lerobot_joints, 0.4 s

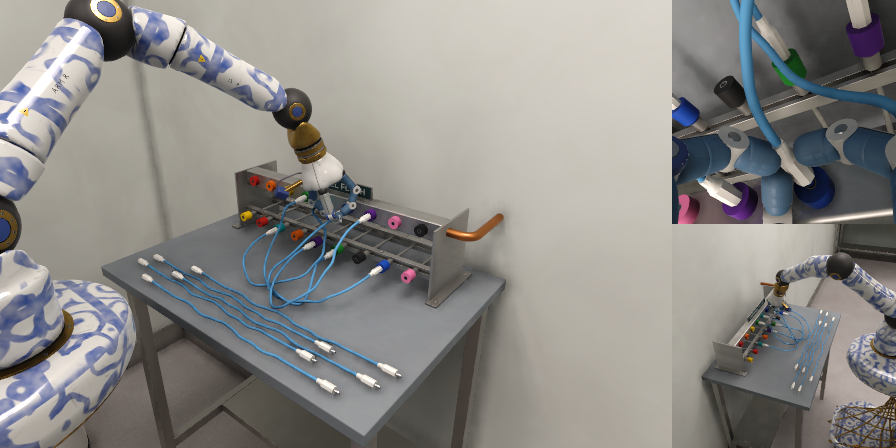R joints -25 47 -45 90 36 36 -62, 655 -92 128, 33 -20 -92, 82 55 17, 9, tips 0 -11 131, 14 7 133, -10 1 131. Torso joints 552. Base. Camera -45 -648 511, 71 58 -41, 63 -78 0
{"j1.pos": -24.6, "j2.pos": 47.0, "j3.pos": -44.6, "j4.pos": 89.7, "j5.pos": 36.3, "j6.pos": 36.4, "j7.pos": -62.2, "grip.pos": 6, "thumb_x.pos": 0.0, "thumb_y.pos": -10.6, "thumb_z.pos": 130.6, "index_x.pos": 14.5, "index_y.pos": 6.6, "index_z.pos": 133.3, "middle_x.pos": -10.5, "middle_y.pos": 1.4, "middle_z.pos": 131.1, "t1.pos": 551.8, "forward.pos": 0.0, "left.pos": 0.0, "turn_left.pos": 0.0}

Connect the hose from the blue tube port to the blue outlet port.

{"j1.pos": -24.4, "j2.pos": 47.9, "j3.pos": -44.6, "j4.pos": 87.8, "j5.pos": 36.2, "j6.pos": 37.4, "j7.pos": -61.3, "grip.pos": 0, "thumb_x.pos": 0.0, "thumb_y.pos": 3.9, "thumb_z.pos": 120.9, "index_x.pos": -9.6, "index_y.pos": -5.5, "index_z.pos": 113.3, "middle_x.pos": 9.7, "middle_y.pos": -5.8, "middle_z.pos": 114.2, "t1.pos": 551.9, "forward.pos": 0.2, "left.pos": -0.1, "turn_left.pos": 0.0}
